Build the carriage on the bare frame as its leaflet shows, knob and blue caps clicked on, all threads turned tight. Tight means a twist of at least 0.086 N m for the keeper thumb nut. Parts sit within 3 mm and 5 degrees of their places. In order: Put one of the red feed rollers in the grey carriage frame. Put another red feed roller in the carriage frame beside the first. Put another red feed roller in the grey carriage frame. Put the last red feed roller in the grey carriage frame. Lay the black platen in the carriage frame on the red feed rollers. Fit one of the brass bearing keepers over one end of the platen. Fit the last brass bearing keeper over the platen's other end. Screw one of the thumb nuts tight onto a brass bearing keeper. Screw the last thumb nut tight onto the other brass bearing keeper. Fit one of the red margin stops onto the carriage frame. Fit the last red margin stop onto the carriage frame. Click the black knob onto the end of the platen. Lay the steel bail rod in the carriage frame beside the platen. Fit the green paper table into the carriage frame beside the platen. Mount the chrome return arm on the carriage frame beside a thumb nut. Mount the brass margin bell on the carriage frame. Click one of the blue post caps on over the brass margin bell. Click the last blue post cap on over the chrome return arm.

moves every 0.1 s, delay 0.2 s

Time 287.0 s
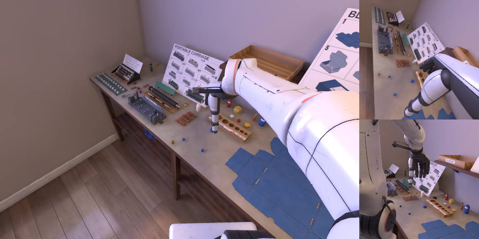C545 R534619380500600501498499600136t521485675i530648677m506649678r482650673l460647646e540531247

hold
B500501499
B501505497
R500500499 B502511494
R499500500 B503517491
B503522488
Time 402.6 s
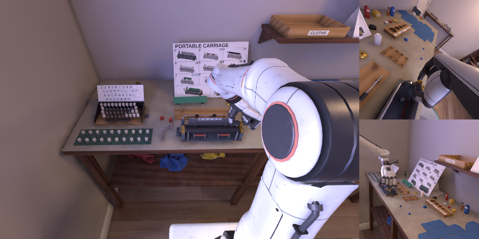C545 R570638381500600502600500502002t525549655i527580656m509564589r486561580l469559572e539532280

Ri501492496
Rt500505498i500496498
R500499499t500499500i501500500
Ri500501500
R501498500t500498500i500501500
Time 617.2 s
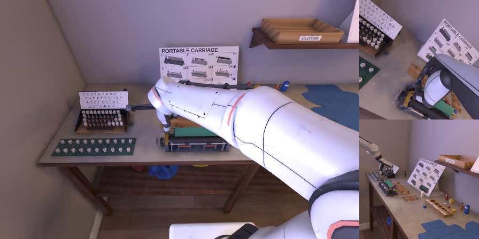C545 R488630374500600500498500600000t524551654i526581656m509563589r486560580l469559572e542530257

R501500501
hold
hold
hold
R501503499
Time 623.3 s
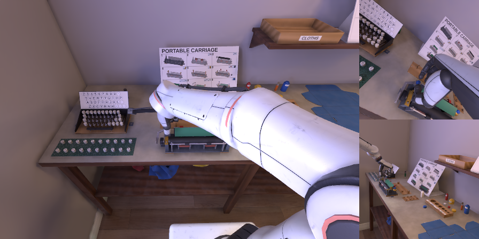C545 R488633374500600500498500600010t524544655i525590657m509561606r486557594l470556585e541530258

hold
Rt500501500i501494500
hold
Rt500501500i501494500
Rt500503500i500494500
Rt500504500i500494500
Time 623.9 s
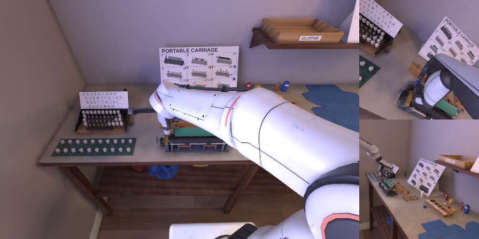C545 R488633374500600500498500600007t524545655i525586657m509561606r486557594l470556585e541530258

Rt500504500i501494500
Rt500504500i500499499
Rt500501499i500497498l500500499
Rt501504497i501493496m500500497r499501497l500500497
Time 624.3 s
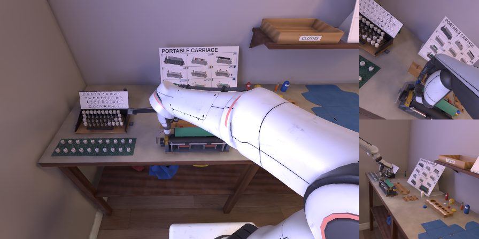C545 R488633374500600500498500600001t524549655i526581658m509561606r486557594l470556585e541530258

Rt501507496i502489495m500499495r500500496l501500496
Rt501508496i502489494r500500496l501501496
R500499499t501509496m500500495r500500496l501501496
Rm500500495r500500496l501501497
Ri502490495r500500496l501501497
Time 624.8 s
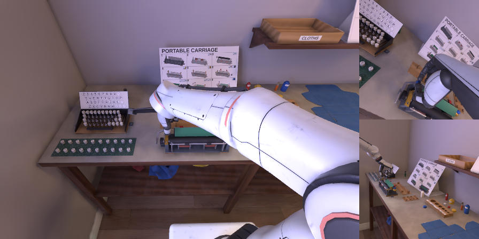C545 R488633374500600500498500600000t524550654i526579657m509561601r486557590l470556581e541530258

Rm500500496r500501496l500501497
Rm500500496r500501496l500501497
R501497499m500500496r499501496l500501497
R501496499m500501496r499501496l500501497
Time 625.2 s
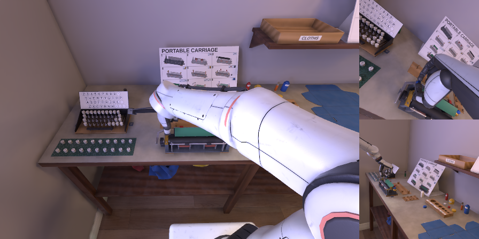C545 R488633374500600500498500600000t524550654i526579657m509561596r486557585l470558577e541530258

R500495499
Rm500502498r500502498l500501498
hold
hold
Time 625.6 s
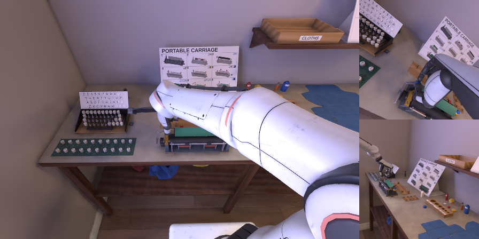C545 R488633374500600500498500600000t524551654i526580658m509562590r486558580l469559573e542530258

Rt501504498i501494497
R500498499t500499500i500499500m500499500r500499500l500500501
Ri500501500
R501497499t500498500i500501499
R501488499t500498500i500502499
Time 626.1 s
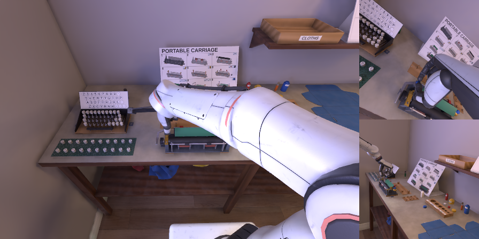C545 R488633374500600500498500600000t524550654i526581659m509563590r486559580l469560572e541530258

R501477499t500497500i500502499
R501467499t500492500i499510499m500499506r500499505l500499502
R501462500t499487501i498514499m500499508l501496505
R501459500t499486501i498515499m500499510l501498504
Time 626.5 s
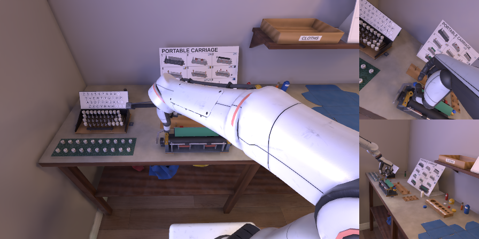C545 R488624374500600501498499600006t524546654i525585657m509562591r486558581l468559573e543530255

R500461500t500491502m500500509r500499508l501498507
R501476500t500497500m500501507
R501492500r500500506l501499506
Rr500500503
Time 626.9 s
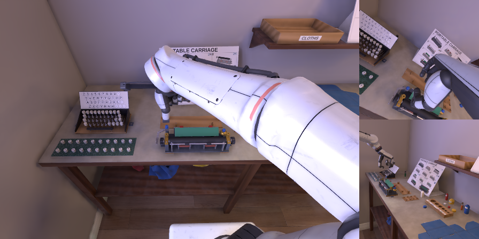C545 R488609374500600501498499600027t524533655i523600656m509561603r486557590l469556581e545531252

hold
hold
hold
hold
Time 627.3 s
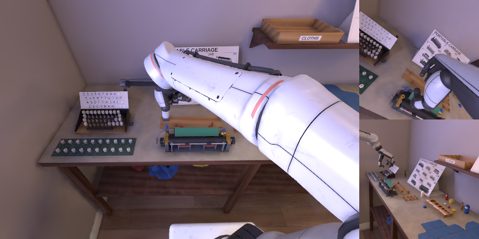C545 R488609374500600500498500600027t524533654i523600656m509562605r486557593l470556584e545531252

hold
hold
hold
hold
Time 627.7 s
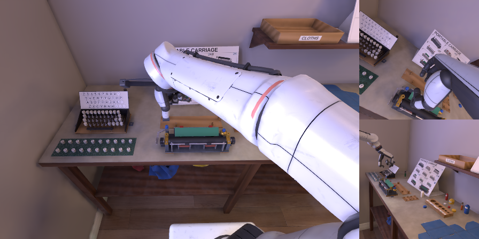C545 R488609374500600500498500600027t524533654i523600656m509562605r486557593l470556584e545531252

hold
hold
hold
hold
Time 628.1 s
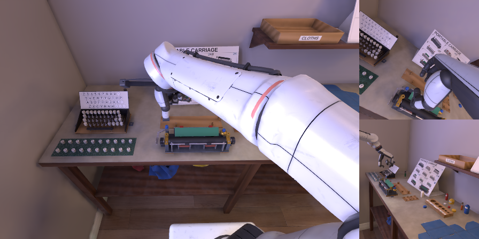C545 R488609374500600500498500600027t524533654i523600656m509562605r486557593l470556584e545531252

done
